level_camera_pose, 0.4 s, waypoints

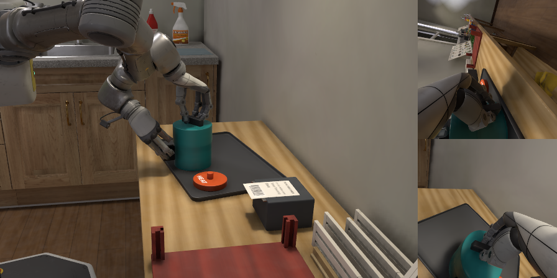R -45 390 1216, 0 100 0, 84 0 55, 12, tips 16 34 135, 25 60 135, 7 64 136, -11 67 132. L -114 486 1181, 63 73 25, -37 0 93, 11, tips 16 -33 134, 27 -60 135, 8 -61 134, -11 -47 60. Camera 541, 0 35 94, 100 -1 0
R489597554500600500584500555012t500500500i500500500m500500500r500500500 L471622545563573525463500593011t500500500i500500500m500500500r500500500

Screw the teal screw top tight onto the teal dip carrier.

R488587551500600500580500560015t500499499i500502499m500502500r500502500 L469620544563573525463500593014t500501499i500498500m500497500
